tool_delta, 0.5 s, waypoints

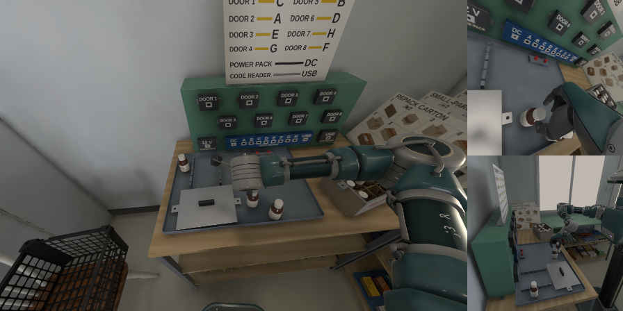R 71 465 321, 1 100 -1, 51 1 86, 23, tips 15 21 124, 16 74 125, 6 44 74, -10 40 66, -22 39 59. Base. Camera 578, 0 69 73, 100 0 0

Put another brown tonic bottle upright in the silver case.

R500500511500500500489t500508500i500492500m500500500r500500500l500500500 B500500500
